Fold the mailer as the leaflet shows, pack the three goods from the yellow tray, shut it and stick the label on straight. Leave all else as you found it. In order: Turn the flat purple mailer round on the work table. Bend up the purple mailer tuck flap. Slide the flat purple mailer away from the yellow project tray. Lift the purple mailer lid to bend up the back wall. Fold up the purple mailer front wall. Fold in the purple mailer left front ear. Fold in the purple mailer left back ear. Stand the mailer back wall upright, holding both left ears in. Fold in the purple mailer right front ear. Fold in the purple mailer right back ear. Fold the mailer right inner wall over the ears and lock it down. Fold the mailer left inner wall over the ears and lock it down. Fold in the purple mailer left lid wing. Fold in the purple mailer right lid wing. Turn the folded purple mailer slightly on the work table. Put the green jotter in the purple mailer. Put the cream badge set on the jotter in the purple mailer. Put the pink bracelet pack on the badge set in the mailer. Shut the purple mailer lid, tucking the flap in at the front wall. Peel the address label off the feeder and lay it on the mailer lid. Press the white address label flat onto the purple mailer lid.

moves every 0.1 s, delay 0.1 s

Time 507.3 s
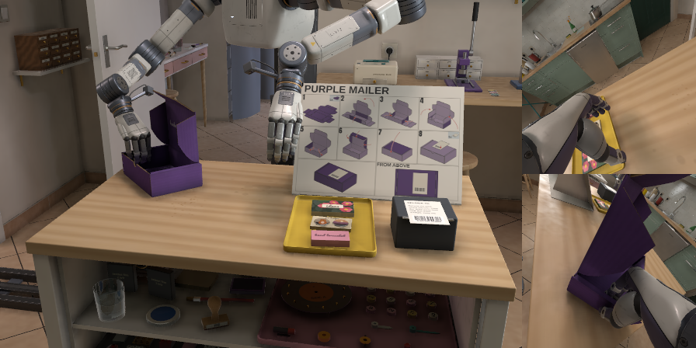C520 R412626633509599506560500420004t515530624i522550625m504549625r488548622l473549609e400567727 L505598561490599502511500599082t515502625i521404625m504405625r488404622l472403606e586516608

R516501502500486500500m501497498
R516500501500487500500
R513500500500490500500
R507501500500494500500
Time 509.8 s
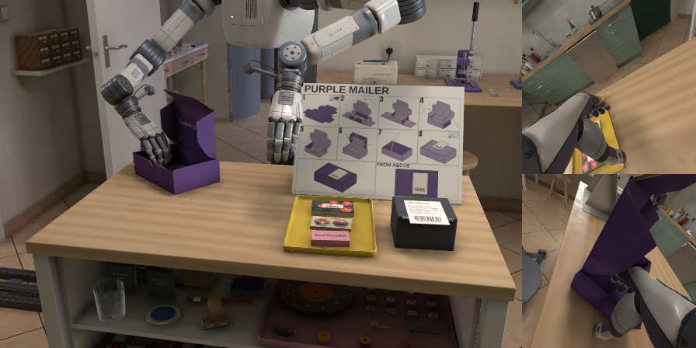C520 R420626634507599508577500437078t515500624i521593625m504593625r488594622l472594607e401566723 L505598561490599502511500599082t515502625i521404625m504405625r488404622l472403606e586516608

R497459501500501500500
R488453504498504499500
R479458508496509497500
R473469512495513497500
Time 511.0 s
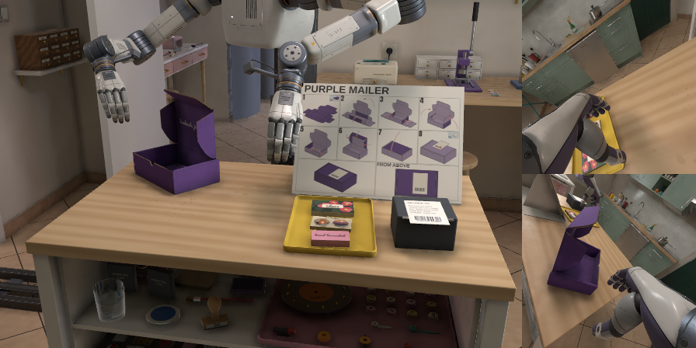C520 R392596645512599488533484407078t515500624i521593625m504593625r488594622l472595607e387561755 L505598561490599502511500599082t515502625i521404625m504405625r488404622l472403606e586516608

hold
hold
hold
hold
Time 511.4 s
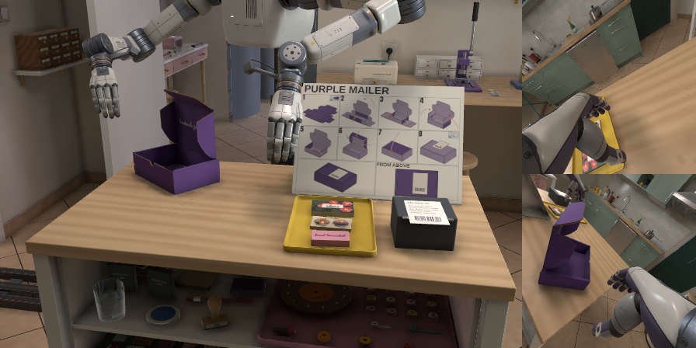C520 R390595647512598486526483405078t515500624i521593625m504593625r488594622l472595607e387560756 L505598561490599502511500599082t515502625i521404625m504405625r488404622l472403606e586516608

hold
B499503498
B494510491
B486520481
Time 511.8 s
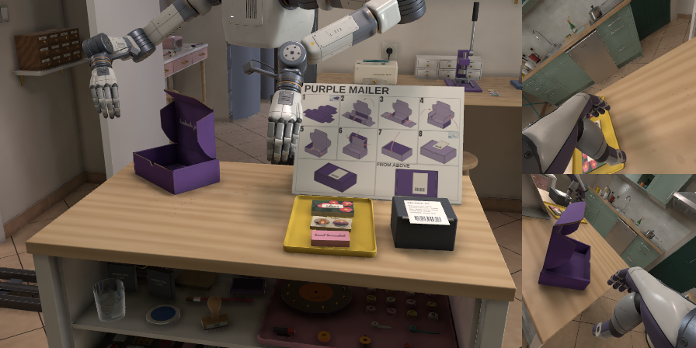C520 R390595647512598486526483405078t515500624i521593625m504593625r488594622l472595607e387560756 L505598561490599501512500599082t515502625i521404625m504405625r488404622l472403606e586516607

B478531472
B471540464
B466546458
B462548455
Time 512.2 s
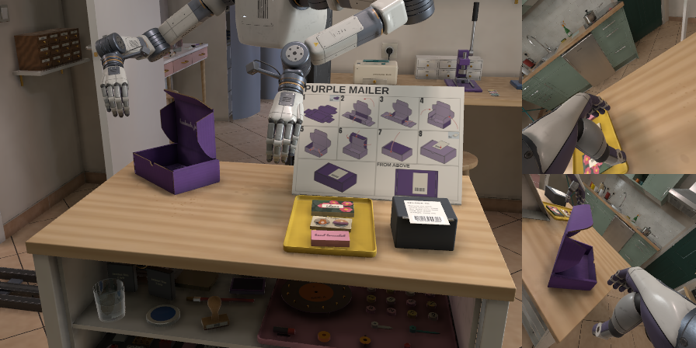C520 R400595655510598485517483403078t515500624i521593625m504593625r488594622l472595607e412560765 L507598559490600502521500598082t515502625i521404625m504405625r488404622l472403606e593516595

B459548454
B458546454
B460541457
B464534462
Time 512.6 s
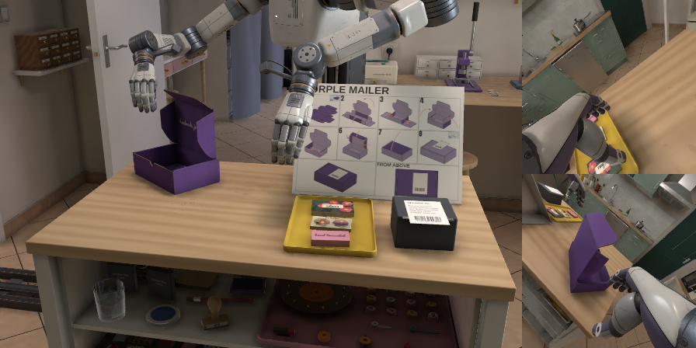C520 R416595666508598484506483402078t515500624i521593625m504593625r488594622l472595607e437560773 L510598557491599504533499595082t515502625i521404625m504405625r488404622l472403606e600516585

B470526469
B478519478
B488511488
hold
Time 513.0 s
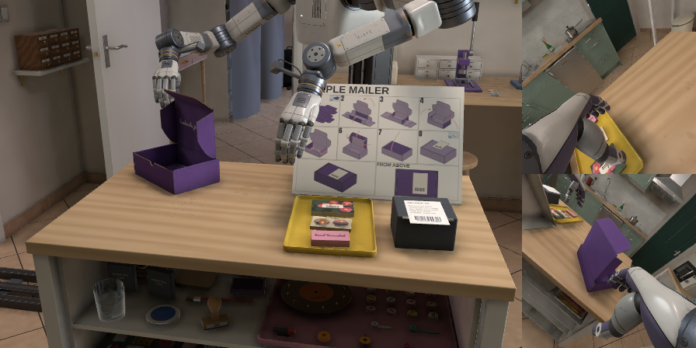C520 R431595675506598483496483402078t515500624i521593625m504593625r488594622l472595607e462560780 L514598558491599505542500591082t515502625i521404625m504405625r488404622l472403606e605516576

hold
hold
hold
hold
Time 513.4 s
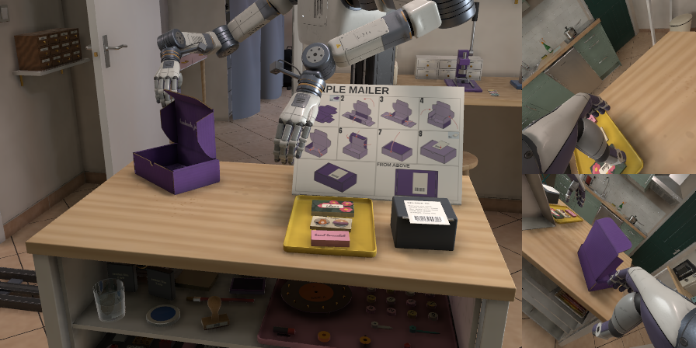C520 R430595675507598483495483402078t515500624i521593625m504593625r488594622l472595607e462560780 L513598558491599505542500591082t515502625i521404625m504405625r488404622l472403606e605516576

hold
hold
hold
hold
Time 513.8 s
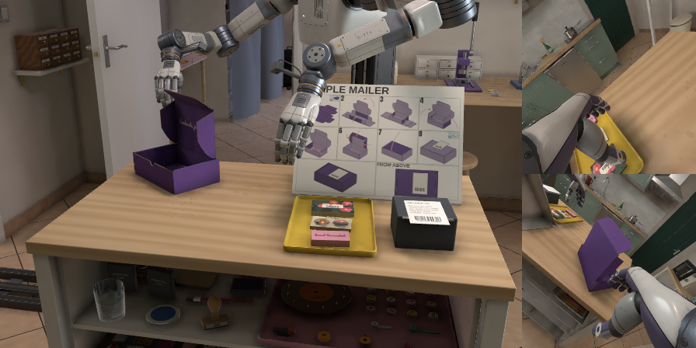C520 R431595675506598483496483402078t515500624i521593625m504593625r488594622l472595607e462560780 L513598558491599505542500591082t515502625i521404625m504405625r488404622l472403606e605516576

hold
L522509498500493500500
L543518495500486500500
L552524495500484500500
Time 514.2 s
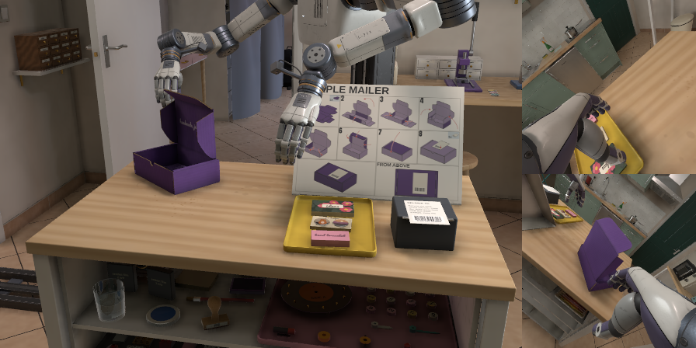C520 R430595675507598483496483402078t515500624i521593625m504593625r488594622l472595607e462560780 L519600557491600504536500593082t515502625i521404625m504405625r488404622l472403606e609515578

L548527496500485500500
L539533497500488500500
L529535496500491500500
R499501499 L517524498500494500500
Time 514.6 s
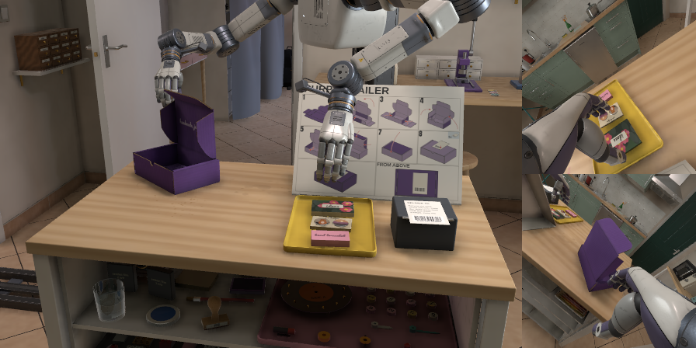C520 R431595675506598483496483402078t515500624i521593625m504593625r488594622l472595607e462560780 L538613556490599502517500599082t515502625i521404625m504405625r488404622l472403606e612514579

L506508499
hold
hold
hold
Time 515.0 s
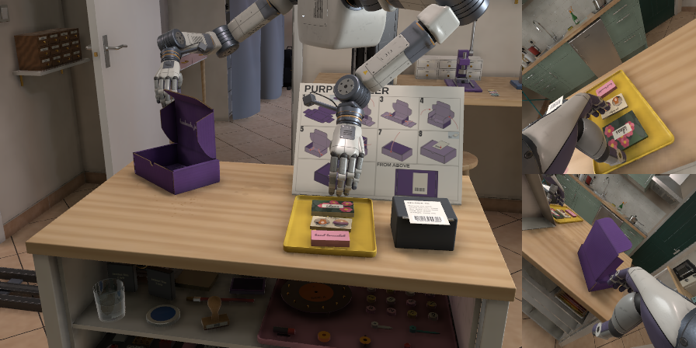C520 R430595675507598483496483402078t515500624i521593625m504593625r488594622l472595607e462560780 L540617556490599501513500599082t515502625i521404625m504405625r488404622l472403606e611514579

hold
hold
L499499500
hold
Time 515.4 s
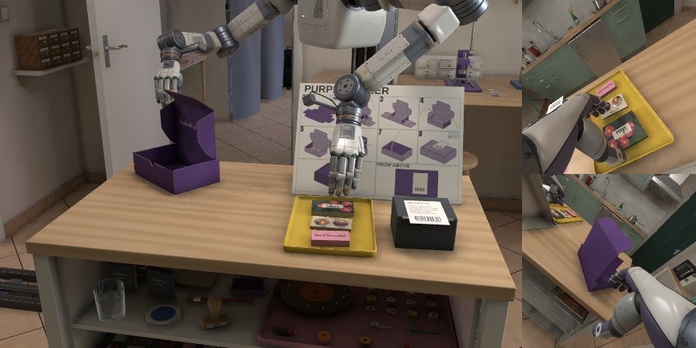C520 R430595675507598483496483402078t515500624i521593625m504593625r488594622l472595607e462560780 L540617556490599501513500599082t515502625i521404625m504405625r488404622l472403606e611515579

hold
hold
L499512497500499500500
L498524495500498500500
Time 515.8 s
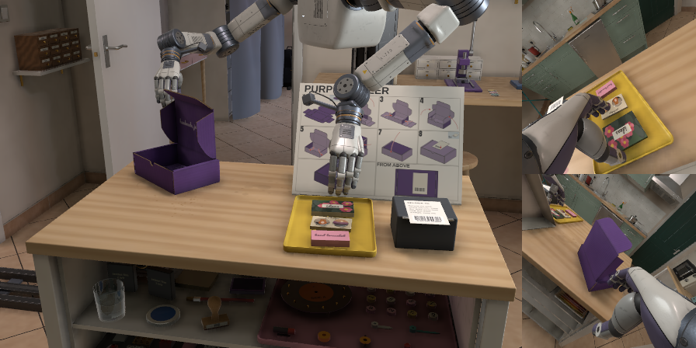C520 R430595675507598483496483402078t515500624i521593625m504593625r488594622l472595607e462560780 L540617556490599501513500599082t515502625i521404625m504405625r488404622l472403606e611515579

L498528496
L499525499
L500519500
L501514500
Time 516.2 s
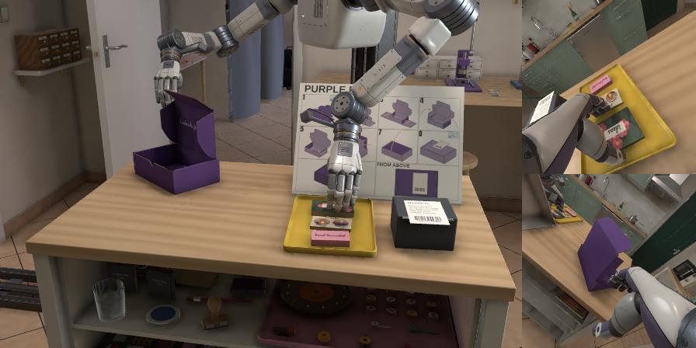C520 R430595675507598483496483402078t515500624i521593625m504593625r488594622l472595607e462560780 L539628554490599501511500599082t515502625i521404625m504405625r488404622l472403606e606520577

L501508500
L500505500
hold
hold
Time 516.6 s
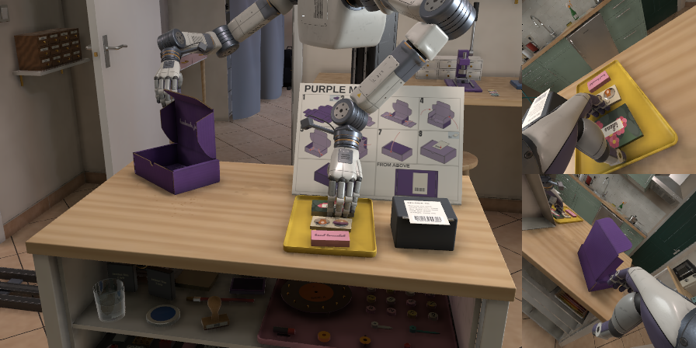C520 R430595675507598483496483402078t515500624i521593625m504593625r488594622l472595607e462560780 L539631554490599501511500599082t515502625i521404625m504405625r488404622l472403606e604523577

Lt500496500i500505500m500505500r500504500l500502501
hold
Lt500496500i500505500r500504500l500503501
Lt500496500i500505500m500505500r500504500l500504502
Lt500496500i500505500m500505500r500505500
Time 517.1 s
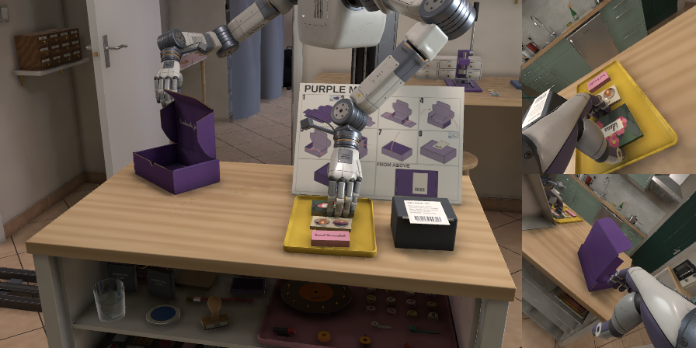C520 R430595675507598483496483402078t515500624i521593625m504593625r488594622l472595607e462560780 L539631554490599501511500599073t515497625i521410625m504408625r488408622l473406608e604523577

Lt500496500i500505500m500505500l500509501
Lt500501500i501500500m500505500r500505500
Li500499500m500505500r500505500l500506500
Lm500505500r500500499l500505500
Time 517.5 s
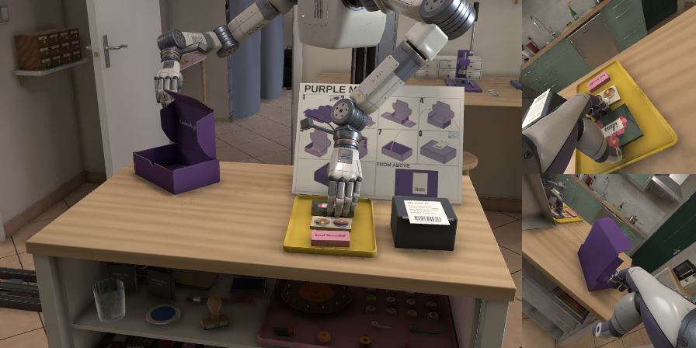C520 R430595675507598483496483402078t515500624i521593625m504593625r488594622l472595607e462560780 L539631554490599501511500599069t515497624i521413625m504414625r488414622l473416609e604523577

Lt500495500i499502500m500499500r500499500l500500501
Lt500487500i500506500m500500501r500501500l500499500
Lt500481500i500509500m500502500
Lm500504500
L500498500t500483499i500510499m500506499l500501500
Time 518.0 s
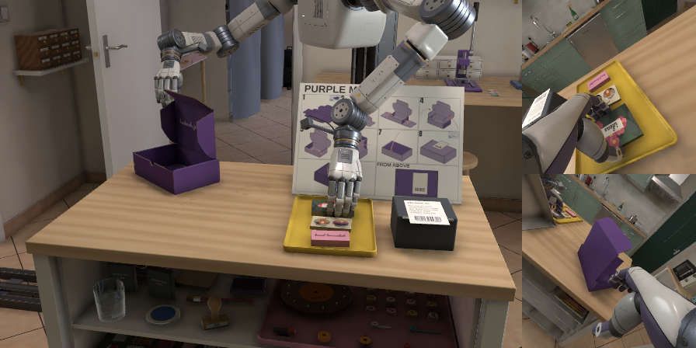C520 R430595675507598483496483402078t515500624i521593625m504593625r488594622l472595607e462560780 L539631555490599501511500599066t515495625i521414625m504414625r488414622l473417609e604523577

L500494501t500484499
L500486501
L500477500i500509500
L500467500
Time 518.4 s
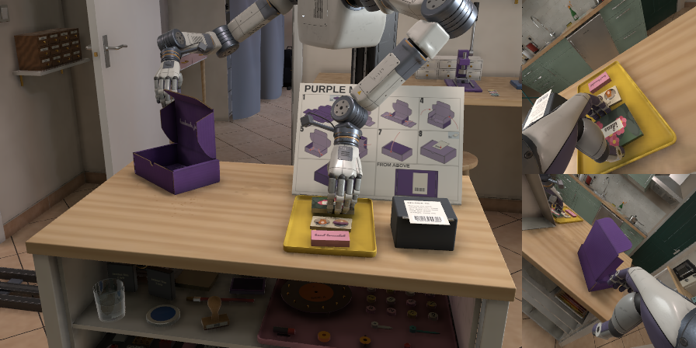C520 R430595675507598483496483402078t515500624i521593625m504593625r488594622l472595607e462560780 L539628555490599501511500599065t515495625i521415625m504414625r488414622l473417609e605521577

L500464500
L500476500
L500491500
hold
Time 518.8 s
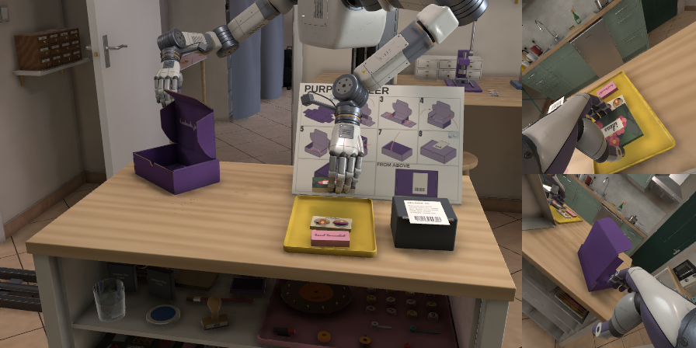C520 R430595675507598483496483402078t515500624i521593625m504593625r488594622l472595607e462560780 L540615555490599501511500599065t516494625i521414625m504414625r488414622l473418609e611514579

hold
hold
hold
hold
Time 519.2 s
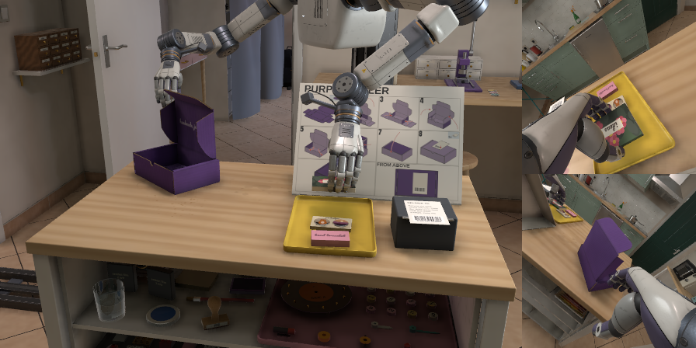C520 R430595675507598483496483402078t515500624i521593625m504593625r488594622l472595607e462560780 L539615555490599501511500599065t516494625i521414625m504414625r488414622l473418609e611514579

L501501500
hold
hold
hold
L500499501 B503497503
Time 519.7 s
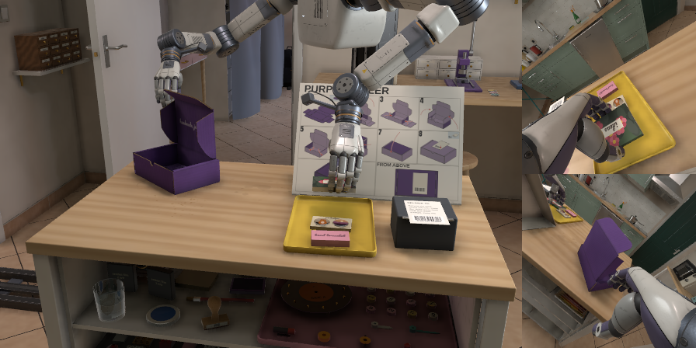C520 R430595675507598483496483402078t515500624i521593625m504593625r488594622l472595607e462560780 L540616555490599501511500599065t516494625i521414625m504414625r488414622l473418609e611514579

B512490512
R499500501 B525480523
B535472532
B540468536
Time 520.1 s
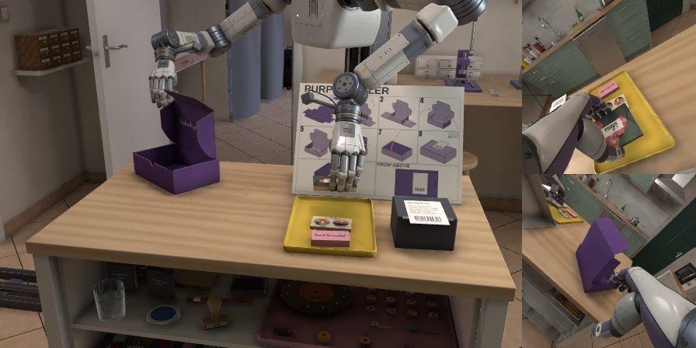C520 R425594671507598483500483401078t515500624i521593625m504593625r488594622l472595607e454560778 L540616556489599501507500600065t516494625i521414625m504414625r488414622l473418609e610514582

Lt499483499 B537468535
B528473528
B517484517
hold
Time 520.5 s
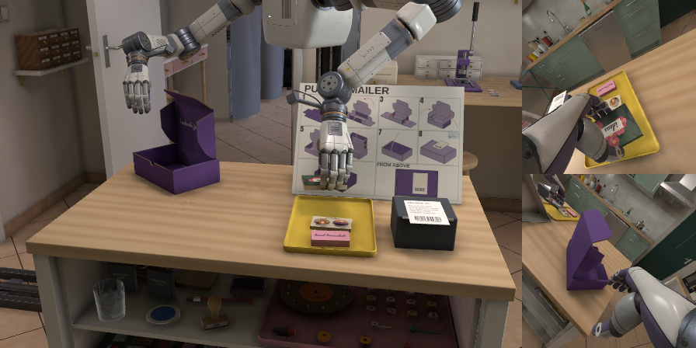C520 R408596662509598484510483402078t515500624i521593625m504593625r488594622l472595607e426560770 L534615559490599500497500600065t515494625i521414625m504414625r488414622l473418609e602514592

hold
hold
hold
hold
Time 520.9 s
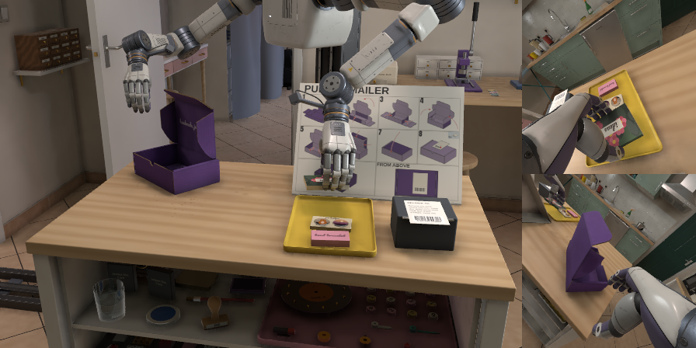C520 R410595661509598484510483402078t515500624i521593625m504593625r488594622l472595607e426560770 L536616558489599500497500600065t515494625i521414625m504414625r488414622l473418609e603514592

hold
hold
hold
L502487496500511500500
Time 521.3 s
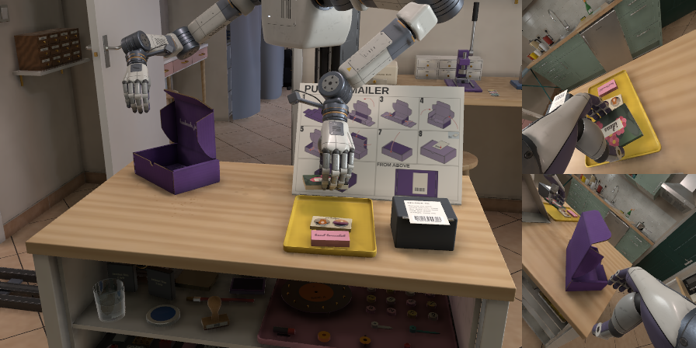C520 R410595662509598484510483402078t515500624i521593625m504593625r488594622l472595607e426560770 L535616558490599500497500600065t515494625i521414625m504414625r488414622l473418609e602514592

L500475492500522500500
L492474494500527500500
L481483501500528501500
L471492504500529501500
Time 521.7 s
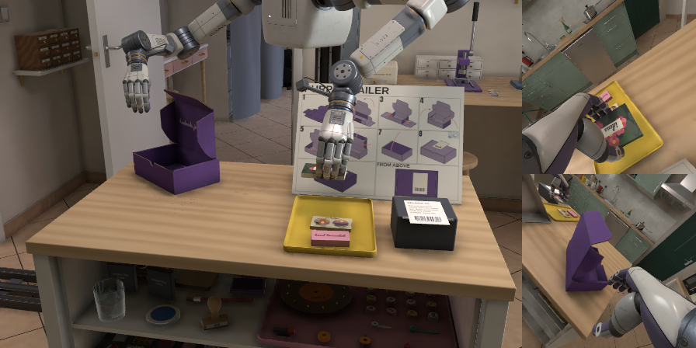C520 R410595662509598484510483402078t515500624i521593625m504593625r488594622l472595607e426560770 L532607557490599503532500595065t515494625i521414625m504414625r488414622l473418609e608509596

L465497506500530500500
L463499507500530500500
L464499509500530500500
R500500500 L465498509499530500500
